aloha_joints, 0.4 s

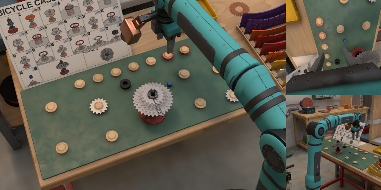R joints -15 1 92 0 87 -89, 649 159 159, 0 0 -100, -97 -23 0, 59. Camera -157 408 1143, 53 -11 -84, -24 -97 -2
[-0.262, 0.020, 1.601, 0.005, 1.521, -1.545, 0.54]

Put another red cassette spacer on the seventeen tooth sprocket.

[-0.196, 0.103, 1.610, -0.002, 1.425, -1.774, 0.54]
